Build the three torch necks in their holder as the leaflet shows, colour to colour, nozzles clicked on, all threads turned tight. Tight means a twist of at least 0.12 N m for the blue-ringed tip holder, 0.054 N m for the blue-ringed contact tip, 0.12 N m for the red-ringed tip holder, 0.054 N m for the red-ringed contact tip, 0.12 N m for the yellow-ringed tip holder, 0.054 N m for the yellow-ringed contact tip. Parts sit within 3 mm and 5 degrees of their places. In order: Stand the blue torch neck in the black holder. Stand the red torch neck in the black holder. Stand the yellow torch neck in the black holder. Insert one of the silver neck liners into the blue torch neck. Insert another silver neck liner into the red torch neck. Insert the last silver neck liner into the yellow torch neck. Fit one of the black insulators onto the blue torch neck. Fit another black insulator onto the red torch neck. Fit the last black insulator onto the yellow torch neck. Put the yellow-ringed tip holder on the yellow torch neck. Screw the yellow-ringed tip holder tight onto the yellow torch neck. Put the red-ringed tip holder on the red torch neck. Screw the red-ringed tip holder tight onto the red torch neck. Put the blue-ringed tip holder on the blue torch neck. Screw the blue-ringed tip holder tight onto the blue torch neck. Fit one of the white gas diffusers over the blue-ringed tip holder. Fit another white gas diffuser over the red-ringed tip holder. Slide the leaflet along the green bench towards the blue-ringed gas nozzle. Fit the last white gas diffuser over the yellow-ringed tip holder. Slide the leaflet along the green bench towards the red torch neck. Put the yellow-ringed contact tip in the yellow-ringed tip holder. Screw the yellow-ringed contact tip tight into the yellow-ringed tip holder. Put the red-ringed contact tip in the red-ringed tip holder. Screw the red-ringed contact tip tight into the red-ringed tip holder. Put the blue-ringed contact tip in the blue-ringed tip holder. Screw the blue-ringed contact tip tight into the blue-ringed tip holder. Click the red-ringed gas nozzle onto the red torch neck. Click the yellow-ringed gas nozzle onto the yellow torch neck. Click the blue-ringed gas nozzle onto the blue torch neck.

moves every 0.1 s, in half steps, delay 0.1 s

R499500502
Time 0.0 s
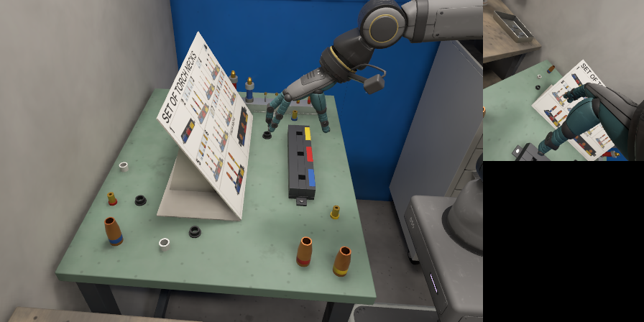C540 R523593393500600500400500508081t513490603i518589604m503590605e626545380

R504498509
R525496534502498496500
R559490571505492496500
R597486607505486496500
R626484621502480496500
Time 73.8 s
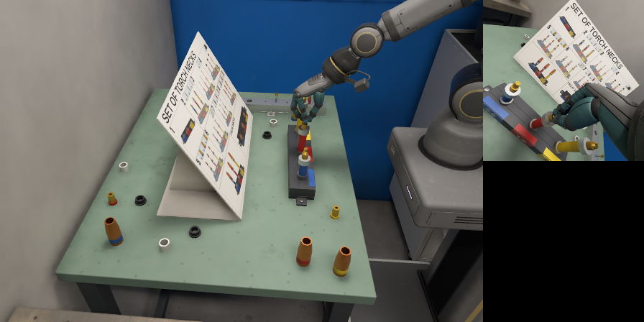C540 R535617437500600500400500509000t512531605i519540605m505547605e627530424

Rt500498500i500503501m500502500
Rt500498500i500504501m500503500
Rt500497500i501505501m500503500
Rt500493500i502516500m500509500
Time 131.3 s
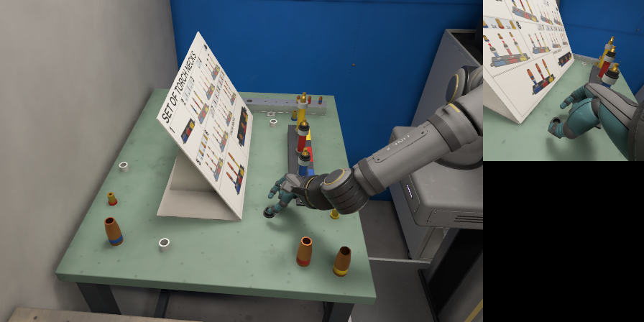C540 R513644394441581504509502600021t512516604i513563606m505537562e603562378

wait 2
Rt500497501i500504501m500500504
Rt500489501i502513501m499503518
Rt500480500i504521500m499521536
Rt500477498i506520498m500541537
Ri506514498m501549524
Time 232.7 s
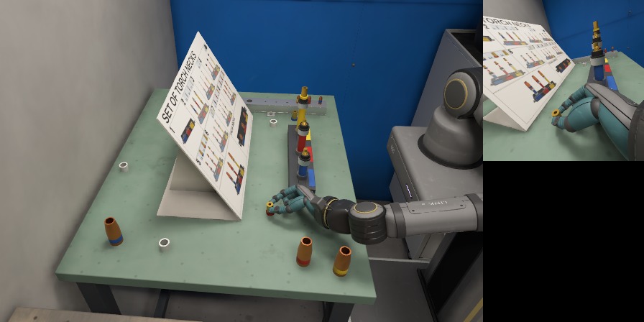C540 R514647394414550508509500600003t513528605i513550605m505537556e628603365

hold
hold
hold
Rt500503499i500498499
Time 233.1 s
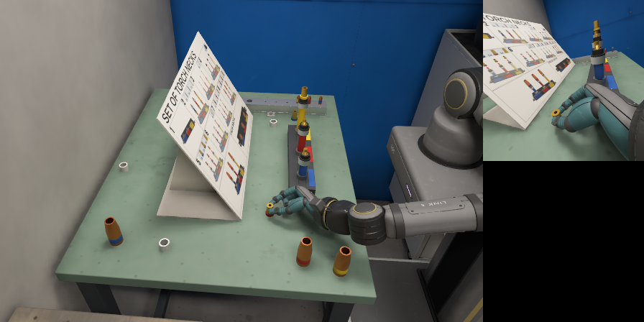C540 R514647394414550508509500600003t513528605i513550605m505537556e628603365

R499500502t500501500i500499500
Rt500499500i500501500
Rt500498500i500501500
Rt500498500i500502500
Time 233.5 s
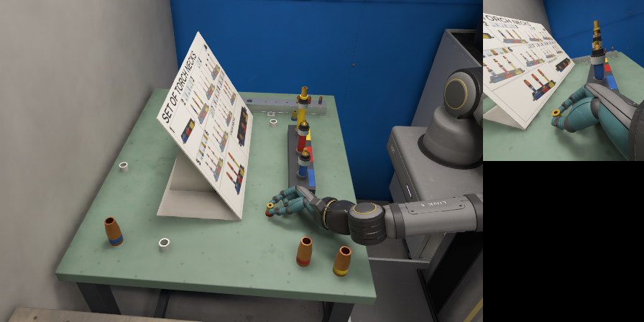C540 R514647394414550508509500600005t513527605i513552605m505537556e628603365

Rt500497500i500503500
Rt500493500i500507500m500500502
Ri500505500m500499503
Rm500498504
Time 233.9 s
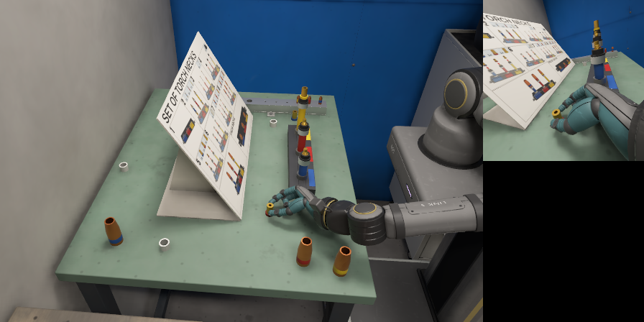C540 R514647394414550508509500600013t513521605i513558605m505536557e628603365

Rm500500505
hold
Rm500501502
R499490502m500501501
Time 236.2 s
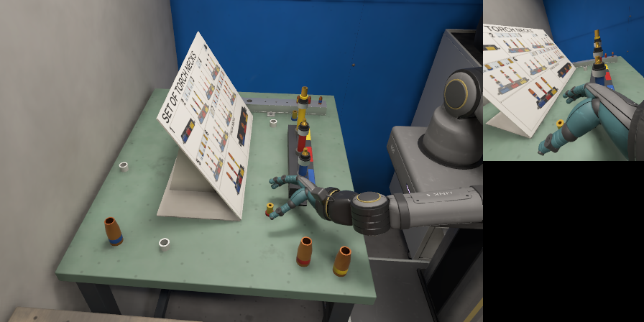C540 R514640394414550508509500600081t512489603i520589604m505589605e629599364

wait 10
R499498502499500497500t500502501i500499501m500499500
R496494503499500486500t500512501i500490501m500494500
R496490503497500469500t500517501i500484501m500488500
R494488503496500445500m500488500
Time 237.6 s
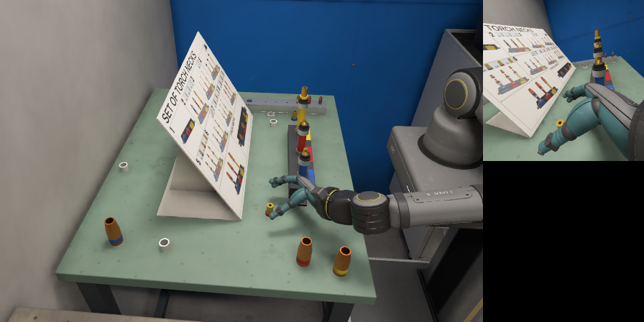C540 R514640394416554508509500600076t512496604i520583606m505586605e627595364

R489488503493498425500t500511500i500489500m500488500
R486488504496486411500t500512500i500488500m500488500
R484488505498470408500t500513500i500488500m500488500
R485488506504448413500t500511500i500490500m500488500
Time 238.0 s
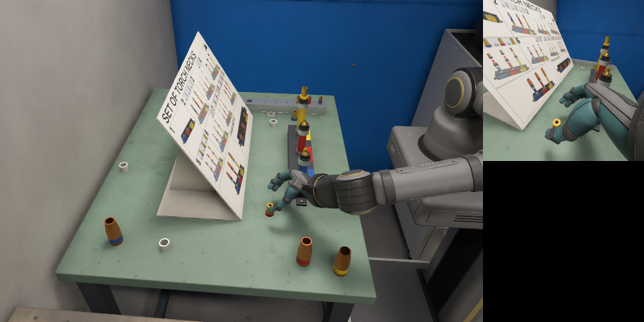C540 R514640394445583504506499600044t512512604i520566605m505570605e613575369

R485490506508430422500t500503500i500495500m500493500
R489492503514416437500t500502500i500497500m500495500
R490496501515406451500m500499500
R493498501516400466500t501505499i500497499m500498499
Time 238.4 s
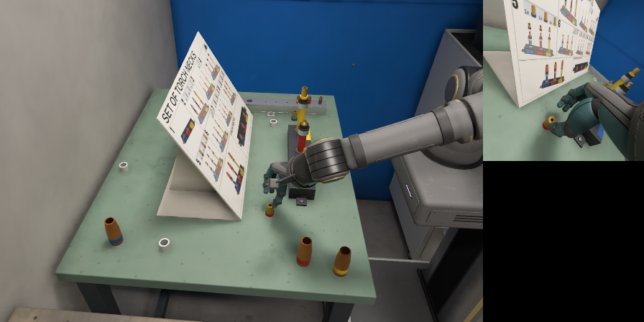C540 R513639394486599496467499594029t512518604i520559605m505561605e604563377

R495500502514396478500t501500500i500499500m500499500
R496500503508398489500t500503500i500498500m500498500
R499500502505404496500t500499500i500501500
R499500502500414500500i500501500
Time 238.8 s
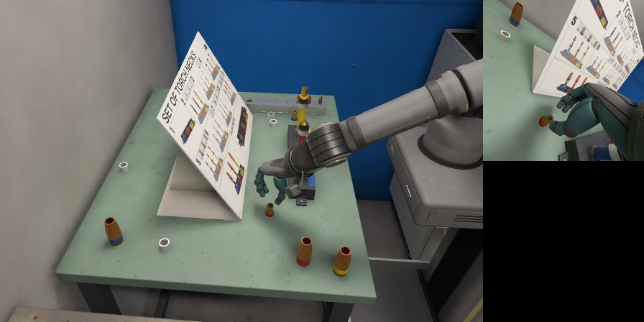C540 R513639394500600500420500560025t513521604i520557605m505559605e603552385

R499500502500426500500t500499500
R499500502500438500500
R499500502500450500500
R499504502497464501500
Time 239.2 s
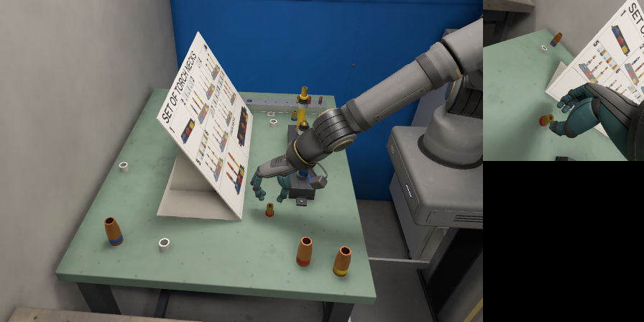C540 R513639394501600501402500522026t513520604i520558605m505558605e600544397

R499506502497478501500
R499506502
R499504502
hold
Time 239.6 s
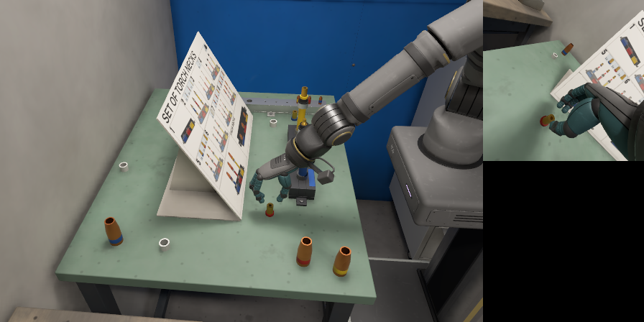C540 R512640394500600500400500509026t513520604i520558605m505558605e598543401

hold
hold
R501516503
R502530501
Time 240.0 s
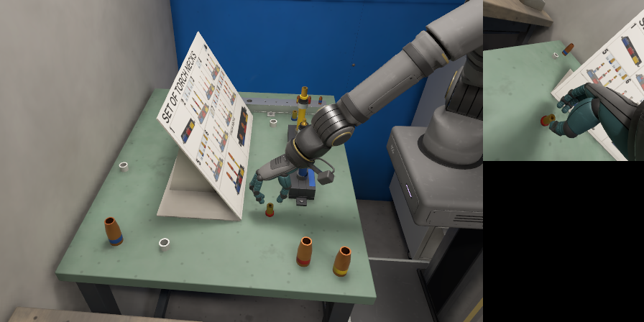C540 R513641394500600500400500509026t513520604i520558605m505558605e598543401

R504538502
R502532501
R502520501
hold
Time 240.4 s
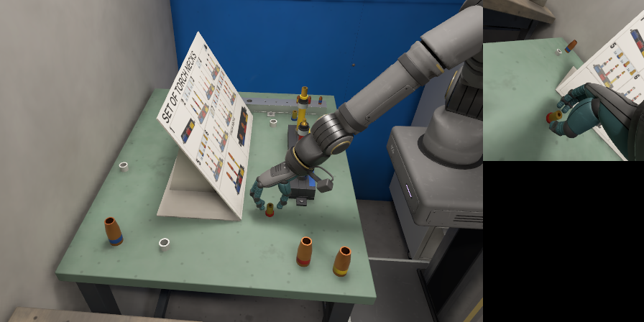C540 R513647394500600500400500509026t513520604i520558605m505558605e596545399

R499504502
hold
hold
hold
Rt500502500i500498500m500498500
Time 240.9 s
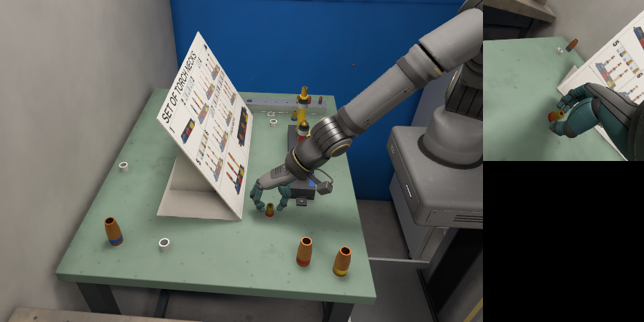C540 R513647394500600500400500509025t513520604i520558605m505558605e595546398

Rt500504500i500496500m500496500
Rt500504500i500496500m500496500
Rt500504500i500496500m500496500
Rt500503500i500496500m500496500
Rt500503500i500496500m500496500
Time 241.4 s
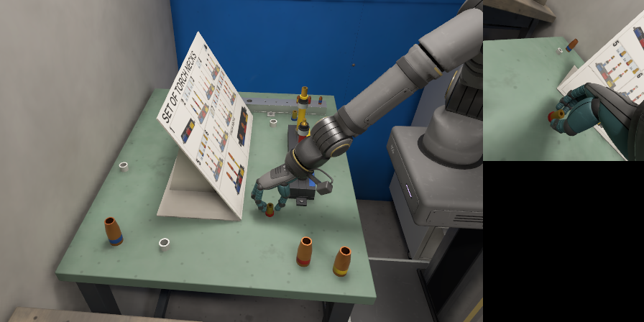C540 R513647394500600500400500509016t513525604i520553605m505553605e595546398

Rt500503500i500495500m500496500
Rt500504500i500495500m500495500
Ri500495500m500495500
Rt500501500i500499500m501500500
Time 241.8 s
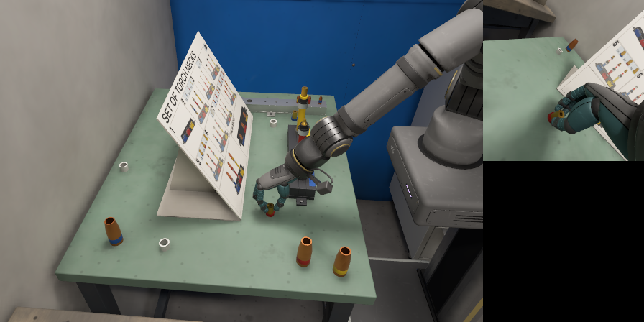C540 R513647394500600500400500509009t513527605i520548606m505549606e595546398

Rt500505499i499498499m500499499
Rt500506498
R499496502t500507498i500496499m500496499
R501478503
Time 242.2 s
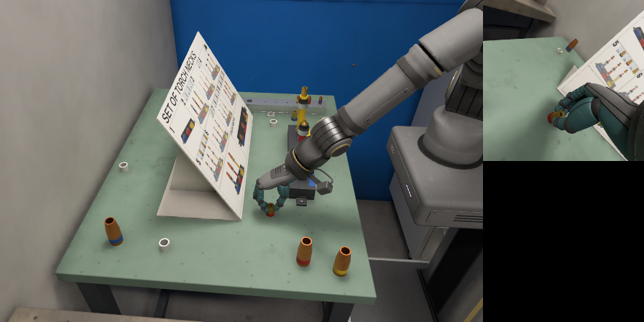C540 R513647394500600500400500509008t513528604i520548606m506549606e596546398

R501452503500498500500
R504416509500492500500i499497499
R507392517501482498500t501506499m499496498
R512378532501462498500
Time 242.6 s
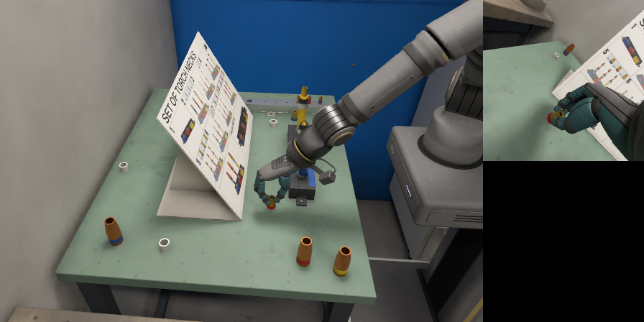C540 R513636395500600500400500506008t513528604i520548606m506549606e600540405

R518378542501442498500
R520394547500430500500
R522414548500424500500
R521434545499420502500
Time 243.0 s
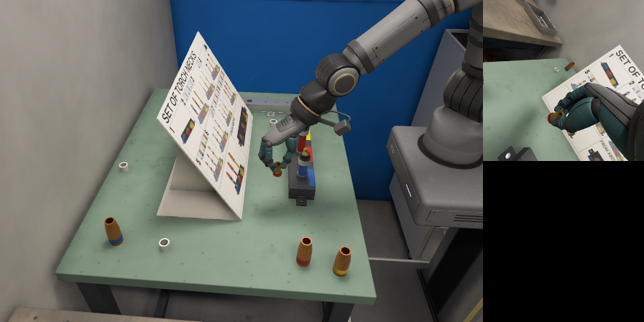C540 R517619402501600501404501471008t513528605i520548606m505548605e607532425

R521444545499412502500
R522450551497402501500
R525458555497396501500
R526466557497394501500
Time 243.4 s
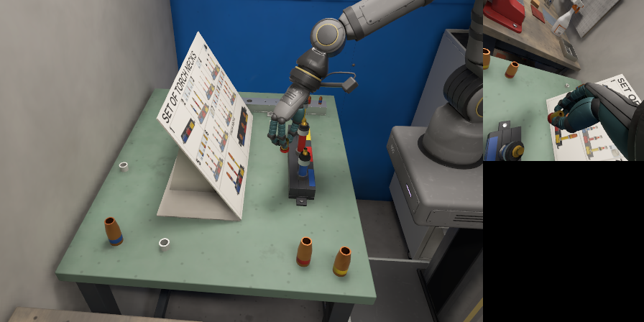C540 R521609411500600501437501422008t513528605i520548606m505548605e608532430

R526474557498396499500
R525480559498396499500e437522511
R525486559499396497500
R528492558499394497500
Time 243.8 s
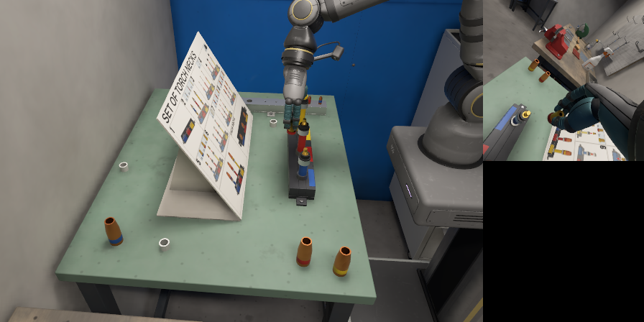C540 R525606419499600500484500401008t513528605i520548606m505548605e600535432

R528496558499396497500
R528500558499398497500
R525502555499404497500
R522506551501412498500
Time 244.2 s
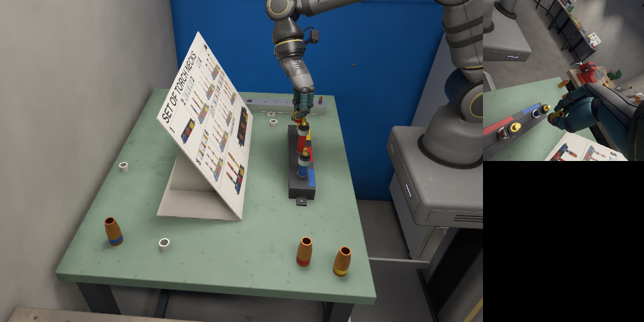C540 R530605429499600500547500412008t513528605i520548606m505548605e590539434

R521508545501422498500
R517510539501434498500
R516512534501446498500
R512514527501458498500
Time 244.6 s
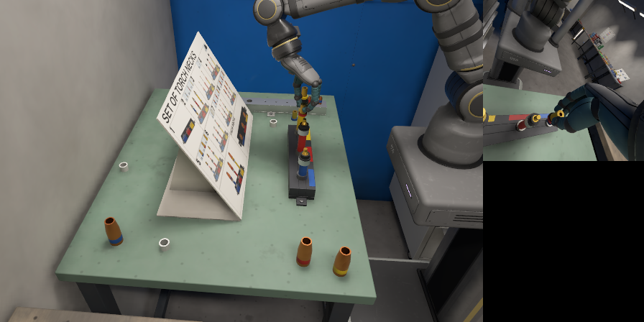C540 R533607436500600500576500435008t513528605i520548606m505548605e586542435

R509518521501472498500
R506518515500484500500t502506498m500497499
R503514506
R503508504500498500500
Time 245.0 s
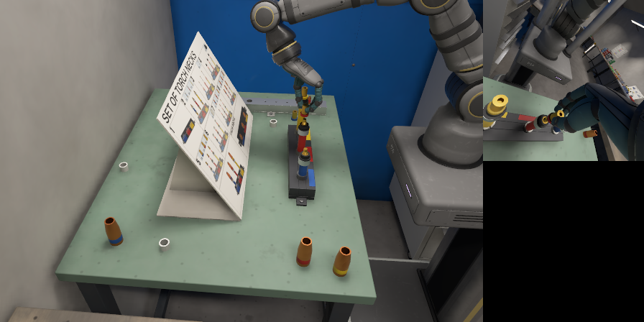C540 R534610438500600500582500442008t514528605i520548606m505548605e585543436

hold
hold
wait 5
R499498497502500496500
R499498493502500492500
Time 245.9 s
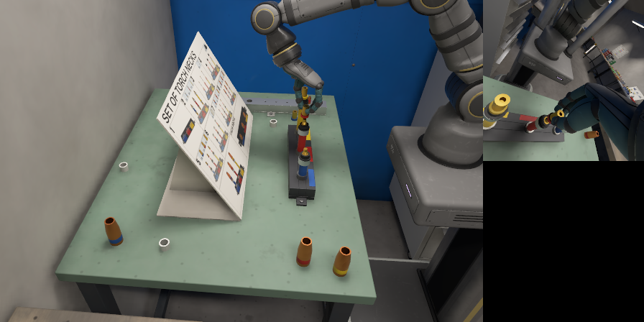C540 R535610438501600500582500442008t514528604i520548606m505548605e585543436

R499498493502500492500
R500498496501500494500
hold
hold
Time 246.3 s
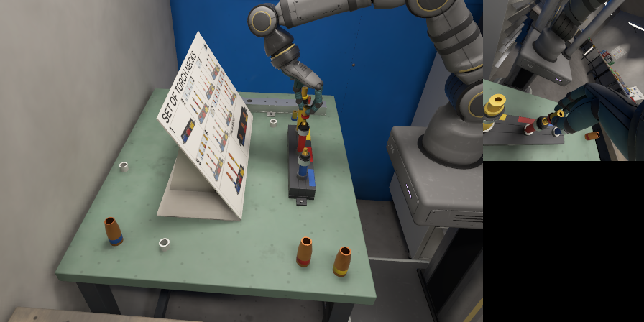C540 R535610437505600501582497442008t514528604i520548606m505548605e584544435

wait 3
R499508502
R501514503
R501516503
R501514503t500506499
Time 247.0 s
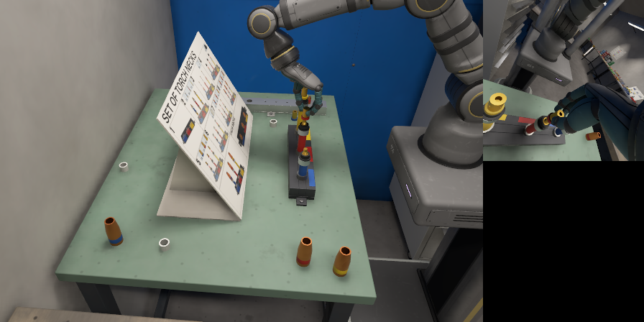C540 R535611437505600501582497442008t514528604i520548606m505548605e583545436

R500512500
R500512500
R499514502
R499516502
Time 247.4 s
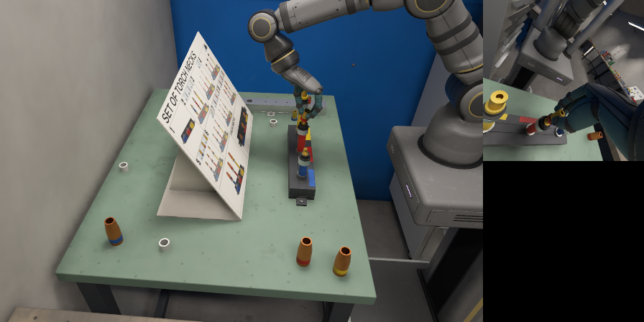C540 R535613437505600501582497442008t513528605i520549606m505549606e583545436

hold
hold
R497510501
hold
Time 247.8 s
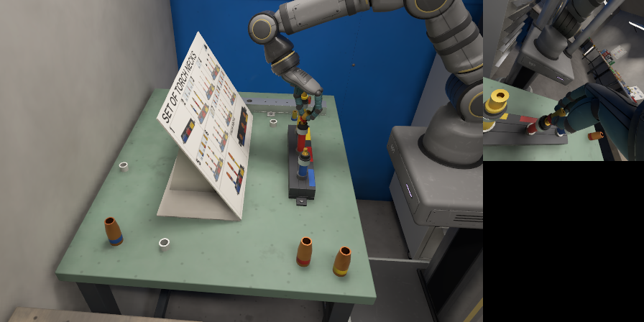C540 R535614437504600501582497442009t513528605i520549606m505550606e583545436

hold
hold
Rt500505499m500498499
hold
